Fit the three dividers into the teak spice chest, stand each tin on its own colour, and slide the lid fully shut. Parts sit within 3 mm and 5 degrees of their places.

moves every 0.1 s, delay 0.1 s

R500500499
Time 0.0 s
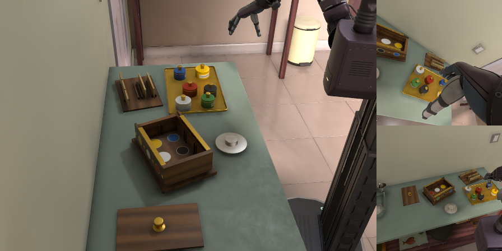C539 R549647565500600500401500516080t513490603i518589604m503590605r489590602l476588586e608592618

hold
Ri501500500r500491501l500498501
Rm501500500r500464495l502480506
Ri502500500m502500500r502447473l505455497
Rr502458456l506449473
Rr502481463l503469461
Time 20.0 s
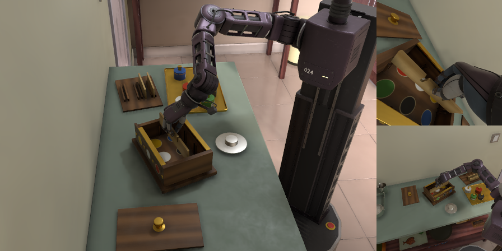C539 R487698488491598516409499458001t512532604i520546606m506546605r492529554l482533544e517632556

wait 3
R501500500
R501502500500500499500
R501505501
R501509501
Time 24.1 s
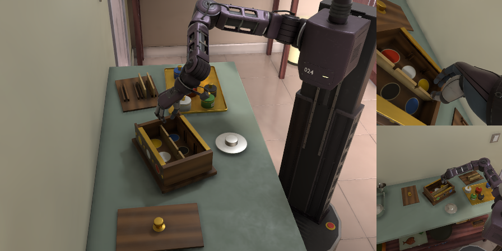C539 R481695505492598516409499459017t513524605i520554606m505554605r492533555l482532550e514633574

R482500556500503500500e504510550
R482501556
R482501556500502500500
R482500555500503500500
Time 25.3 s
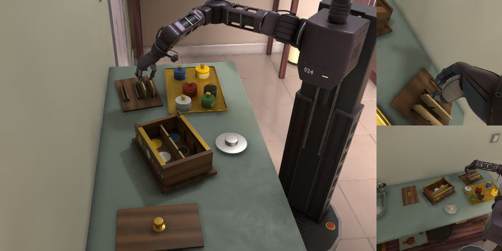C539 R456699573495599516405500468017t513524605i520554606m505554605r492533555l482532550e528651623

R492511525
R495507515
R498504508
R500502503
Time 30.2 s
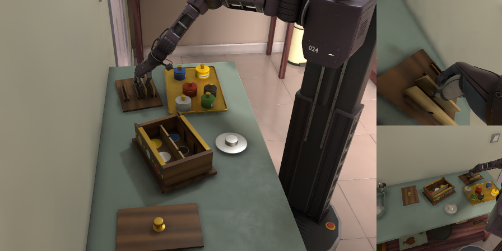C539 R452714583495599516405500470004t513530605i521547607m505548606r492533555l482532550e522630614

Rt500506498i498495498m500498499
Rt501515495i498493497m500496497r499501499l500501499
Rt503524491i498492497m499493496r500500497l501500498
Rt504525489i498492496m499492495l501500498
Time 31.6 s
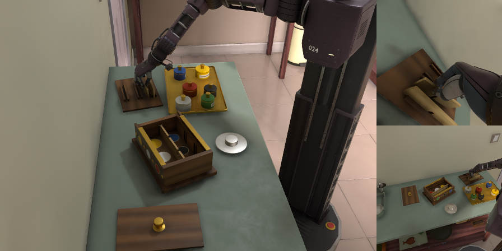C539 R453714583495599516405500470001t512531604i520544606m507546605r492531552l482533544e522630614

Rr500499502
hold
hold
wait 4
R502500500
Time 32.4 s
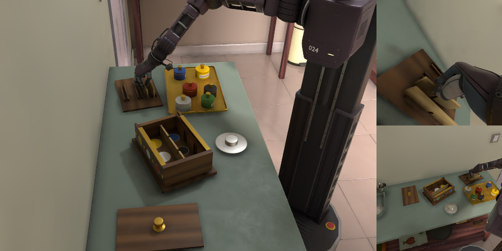C539 R453714583495599516405500470001t512531604i520544606m507546605r492530554l482533544e522630614

hold
hold
hold
R501490499
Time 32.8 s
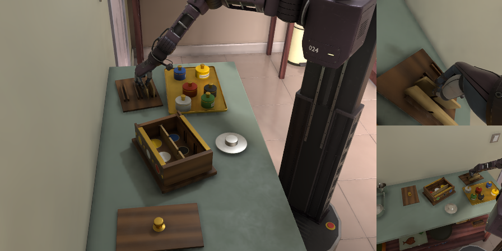C539 R453714583495599516405500470001t512531604i520544606m507546605r492530554l482533544e522630614

R501479499
R501464499
R502453498500498500500
R505448492500493500500
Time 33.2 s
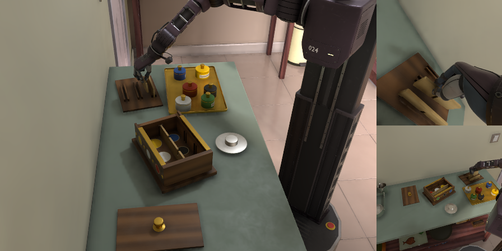C539 R453702583495599516405500469001t512531604i520544606m507546605r492530554l482533544e526630621

R509452482500487500500
R515465467500483500500
R520480454500482500500
R523493447500481500500
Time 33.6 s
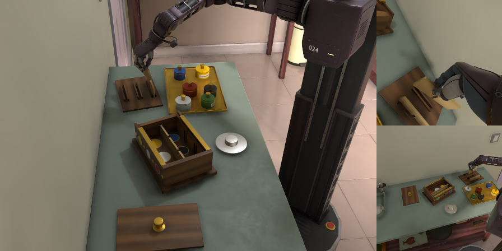C539 R458687572491599515413499450001t512531604i520544606m507546605r492530554l482533544e529630624

R524498446500480500500
R523500448500480500500
R523500449500480500500
R523500450500480500500
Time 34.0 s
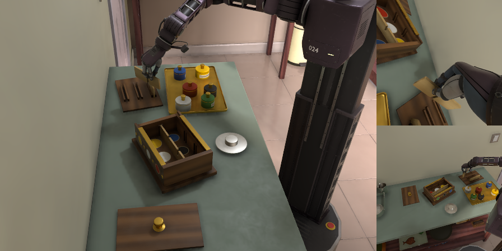C539 R465687554488598513428500431001t512531604i520544606m507546605r492530554l482533544e525628619

R522500451499480500500
R522499451499480500500e487498478
R522499451499479500500
R522500452500479500500
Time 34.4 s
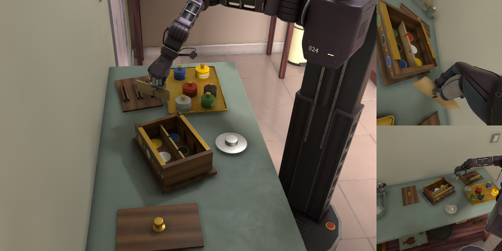C539 R474687534485598508450499414001t512531604i520544606m507546605r492530554l482533544e520626610

R522499451500480500500
R523500450500480500500
R523499449499480500500
R523499448499480500500
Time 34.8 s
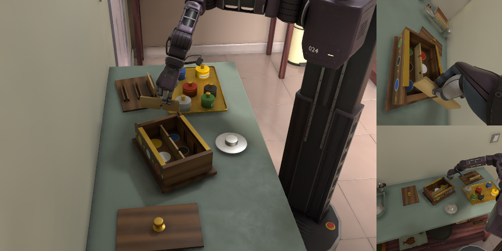C539 R484687511483598503479499402001t512531604i520544606m507546605r492530554l482533544e514625594

R523499448499481500500
R523501448499482500500
R522502451500484500500
R519503459500487500500e500502463
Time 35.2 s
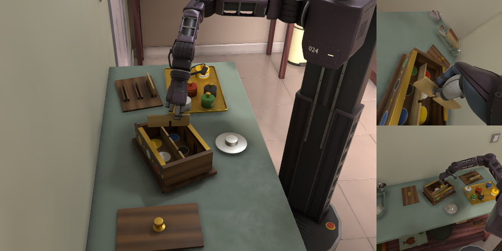C539 R491687493483599498502499400001t512531604i520544606m507546605r492530554l482533544e513625581

R516503469499490501500
R511503479499494501500
R507502488500496500500
R504501495500498500500
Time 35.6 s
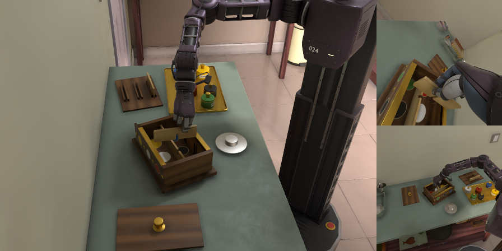C539 R497689481483598496514499401001t512531604i520544606m507546605r492530554l482533544e513626568

hold
hold
hold
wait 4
R501500502496506499500
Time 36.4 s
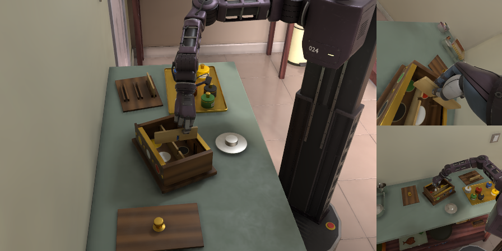C539 R497689481483598496515498401001t512531604i520544606m507546605r492530554l482533544e513627567

R501503503492511497500
R502509503493509497500
R502515502
R502517500499500500500
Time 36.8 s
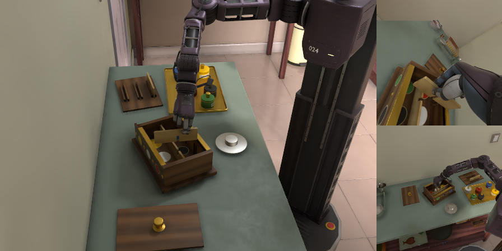C539 R497691481485598490505491401001t512531604i520544606m507546605r492530554l482533544e513628570

R502515499500498501500
R502509501500494501500
R501504502500491500500
R501501503500490500500
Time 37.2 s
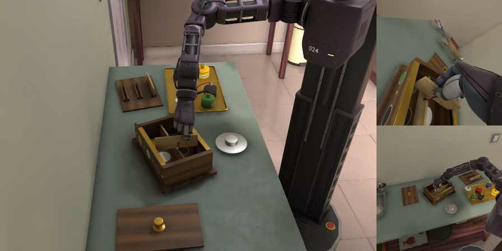C539 R497697481485598489510490401001t512531604i520544606m507546605r492530554l482533544e513632570

R501500503500489500500
R500501504500485500500
R500501504500482500500
R501501502499487500500
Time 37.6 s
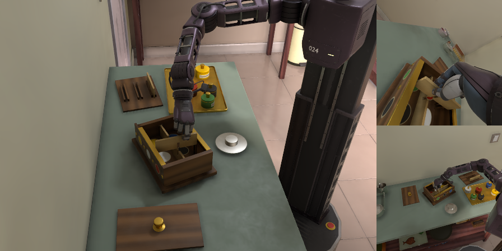C539 R497698482487598487524491403001t512531604i520544606m507546605r492530554l482533544e513636570

hold
hold
hold
hold
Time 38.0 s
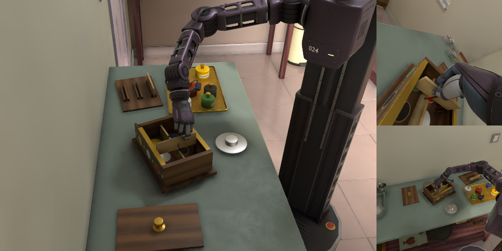C539 R497698483489598485535490407001t513532604i520544606m507546605r492530554l482533544e513639570

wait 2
R501501501500499501500
R501503501
R501507501501499501500
R501509500
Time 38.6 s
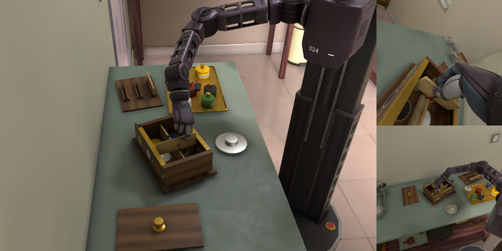C539 R496699483489598485536490407001t513532604i520544606m507546605r492530554l482533544e514639570

R501514500
R502518500e502509496
R501521500e503510496
R500525500e503512495
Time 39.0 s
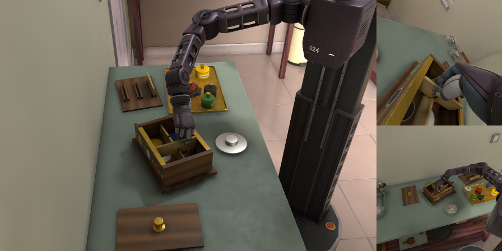C539 R497704483488598485536490407001t512532604i520544606m507546605r492530554l482533544e514642568

R500524500
R500521500
R500518500
R500514500
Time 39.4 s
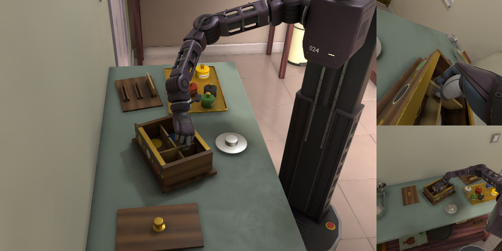C539 R497711483488598485536491407001t512532604i520544606m507546605r492530554l482533544e515646567

hold
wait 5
Rt502511497i499496499m499495498r500499501
Rt499500500i500501500m500499500r500500501
Rt500498500i500502500m500502500r500501500
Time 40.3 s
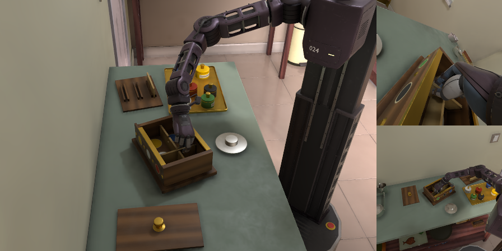C539 R497712483488598485536490407002t512531605i520545606m507547605r492529555l482533544e515647566

Rt500496500i500505501m500504500r500501499
Rt501493500i499512500m500509500r500501500l500500501
R501500500t501493499i500510498m499507500r500501500l500500502
Rt500497500i500510499m499503500l500499503
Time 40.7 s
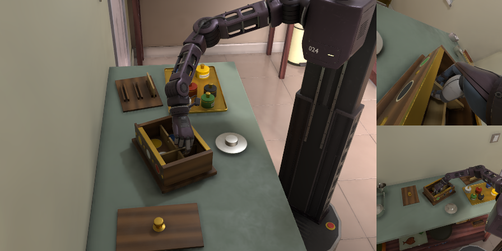C539 R496714483488598486536491407014t512525605i520551607m507553605r492530554l482533545e516647566

Ri500502499r500501500
R502493500t500501500r499503501l500500503
R502482500t500501500l500501503
R501469500r500501500l500500501
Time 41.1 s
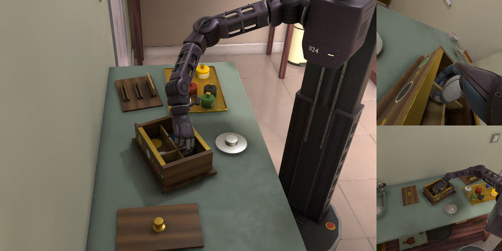C539 R496712483488598486536491407018t512524605i520555605m506554605r492533555l482532548e515647566

R501459501i500499500r500501501l500500501
R499461509500503500500e494476515
R495471521499507498500e496479527
R490483534499511496500
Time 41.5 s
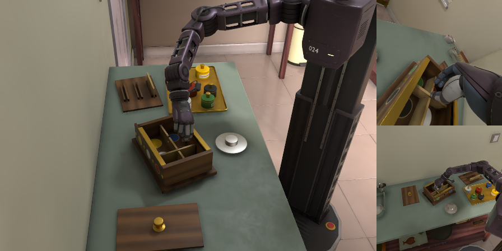C539 R495697487488598486532490406017t512524605i520554605m506554605r492534556l482532550e513637574

R486493543498515495500
R485498547498518494500
R486500546498519493500
R487500544499519493500
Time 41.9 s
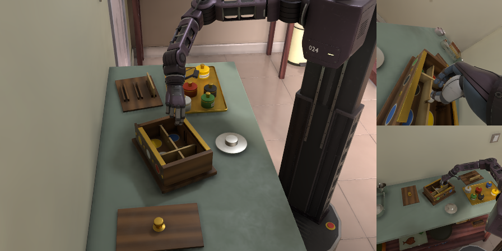C539 R490695502492599485512486402017t512524605i520554605m506554605r492534556l482532550e513635586

R487500541499518494500
R487500540499518494500
R488500539498519494500
R488500539498519494500
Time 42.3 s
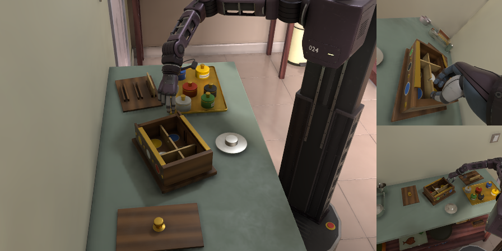C539 R484695519497599485486485402017t512524605i520554605m506554605r492534556l482532550e517633601

R488500538498519494500
R488500537499519494500
R489500537499519494500
R488500538499519494500
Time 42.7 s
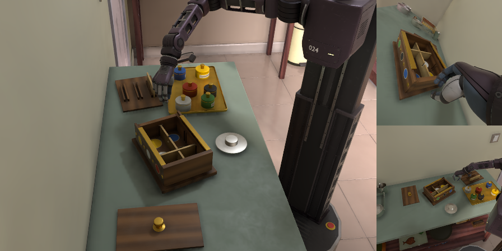C539 R479695534501598483459485410017t512524605i520554605m506554605r492534556l482532550e521632612

R488500537498518494500
R488500537498518494500
R488500538499519494500
R488500539499519494500
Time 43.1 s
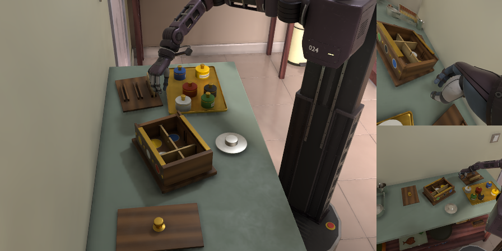C539 R473696551505598479434488426017t512524605i520554605m506554605r492534556l482532550e527630622

R488500540499519494500
R487501541498519494500e511500514
R487504542498519494500
R486507542499518494500
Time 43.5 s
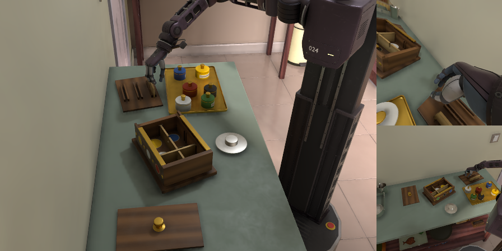C539 R467697568508596474416493447017t512524605i520554605m506554605r492534556l482532550e532629628

R486510543499518494500
R487512539499516495500
R490513533499513496500
R493511524500509497500
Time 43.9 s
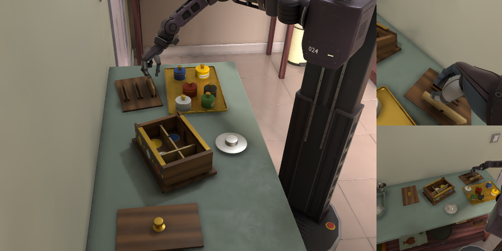C539 R462701584509595471406499466017t512524605i520554605m506554605r492534556l482532550e533629629

R495507515
R498503507500502500500
hold
hold
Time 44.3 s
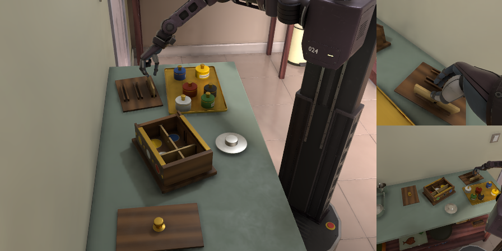C539 R460703588509595470404500471017t512524605i520554605m506554605r492534556l482532550e533629629

hold
hold
hold
R501499498
hold
R501499498
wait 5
R501508498t500499500i500502500m500502500
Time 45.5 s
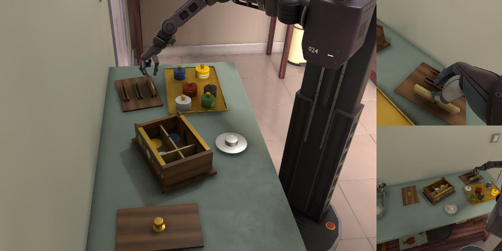C539 R460703588509595470404500471017t512524605i520554605m506554605r492534556l482532550e533629629

R501518498
R501523498
R500522498
R501517498
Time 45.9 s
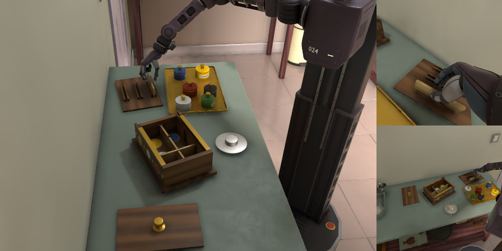C539 R460710588509595470404500471020t512523605i520556605m506556605r492534556l482532550e531631626

R501511499
R501505500
R501501499
hold
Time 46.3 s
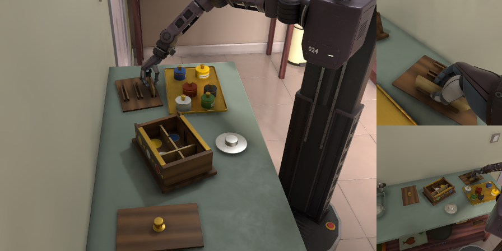C539 R460715588509595470404500471020t512523605i520556605m506556605r492534556l482532550e528633623

hold
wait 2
R502497499
hold
hold
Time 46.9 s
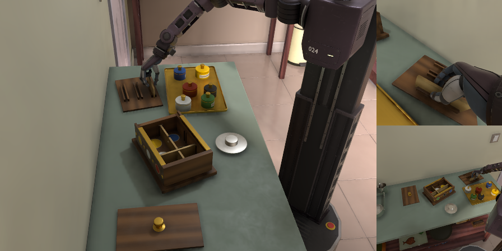C539 R460715588509595470404499471020t512523605i520556605m506556605r492534556l482532550e528633623

hold
Rt500506500i500495500m500496500
hold
Rt500506500i500495500m500495500
Rt500505500i500494500m500495500
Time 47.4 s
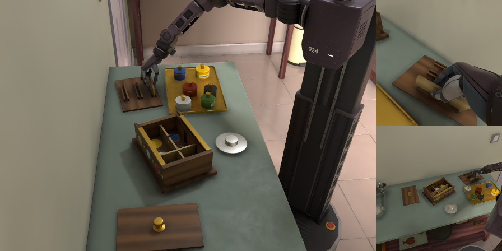C539 R460715588509595470404500471011t512528605i520552605m506553605r492534556l482532550e529633624

Rt500505500i500495500m500495500
Rt500505500i500494500m500495500
Rt500501499i500499499m500495500
Rt501506498i499497499m499498499r500500499
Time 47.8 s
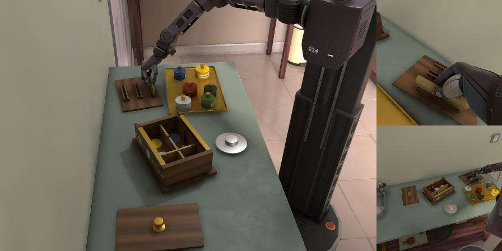C539 R460715588509595470404500471004t512531605i520547606m506547606r492534556l482532550e529633624

Rt502515494i499494497m499496497r500500498l500501498
Rt502522491i498490496m499493495r500500497l501500498
Rt502522490i498489495m499491495l501500498
Rt502521491r500500498l501500498
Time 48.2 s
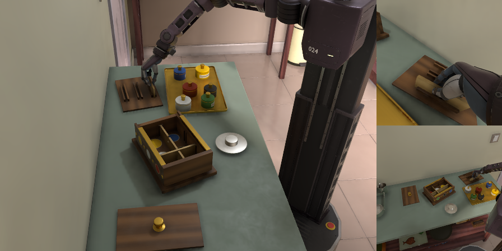C539 R460715588509595470404500471001t512533604i520547605m505547605r492534553l483533548e529633624

Rr500500498
Rr500500498l500500498
Rr500500498l500500498
hold
Rr500498501
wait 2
Rr500498502
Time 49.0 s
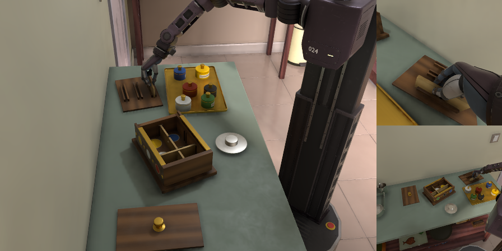C539 R460715588509595470404500471001t512533604i520547605m504547605r492532552l482533545e529633624

hold
Rr500498502
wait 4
R501489499
R502478498
R502463498500501499500
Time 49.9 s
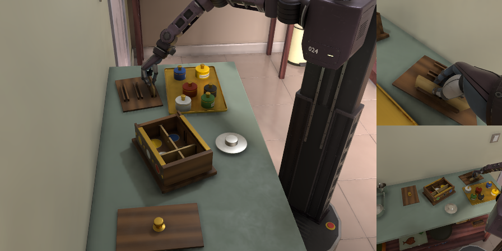C539 R460712588509595470404500471001t512533604i520547605m504547605r492529554l482533545e530632626

R503452497500502499500
R504446490501507500500
R506450480501512500500
R508465464501515500500
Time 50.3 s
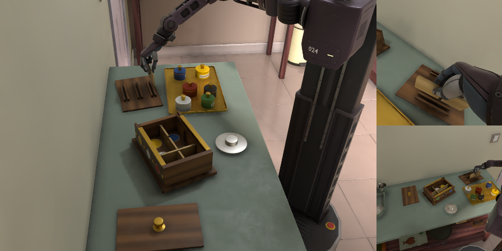C539 R461694586508595470403500476001t512533604i520546605m504547605r492529554l483533545e536625632

R509481451500516500500
R510493443500517501500
R511498440500519501500
R512499440499520501500
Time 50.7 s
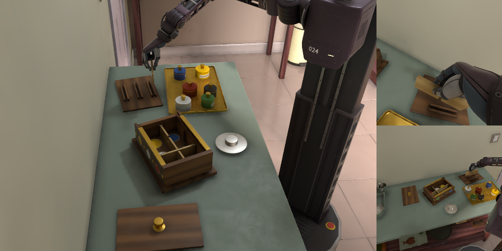C539 R464687570502595470400501495001t512533604i520546605m504547605r492529554l483533545e533625629

R513499439499521501500
R512499441500521501500
R512500441500521500500e472516448
R511500451500517500500
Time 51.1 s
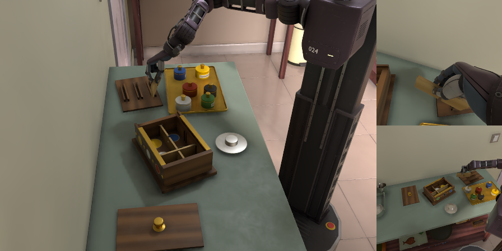C539 R469687546493595470403500523001t512533604i520546605m504547605r492529554l483533545e523633615

R509499462500513500500
R508501471500510500500e488495465
R508500472500509500500e488480462
R509499464500511500500
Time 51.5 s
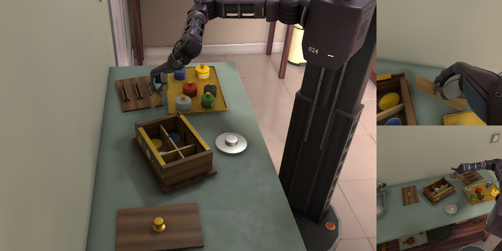C539 R472688528487595472410500543001t512533604i520546605m504547605r492529554l483533545e514632593

R511499452501515500500
R512500445501517500500e499464417
R511499446501516501500e508470420
R511502453500513501500e513484432
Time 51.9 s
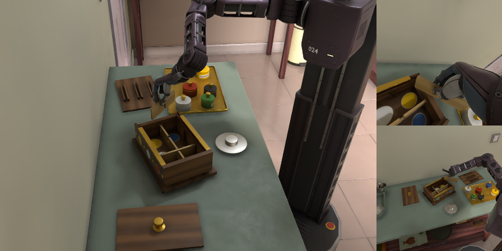C539 R476688509481595476420500560001t512533604i520546605m504547605r492529554l483533545e514620564

R510503462500510500500e515493445
R507503473500507500500e513498461
R505503483500504500500e509501476
R504502492e504502489
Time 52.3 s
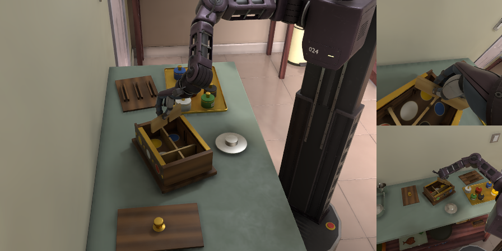C539 R479689495478595479429499570001t512533604i520546605m504547605r492529554l483533545e519618547

R503500497e501502497
hold
hold
R501499500
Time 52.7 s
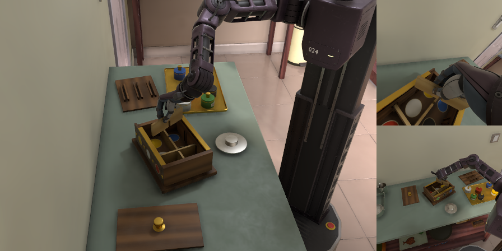C539 R479689494478595479429499571001t512533604i520546605m504547605r492529554l483533545e519619546

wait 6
R501499501
R501499502
hold
hold
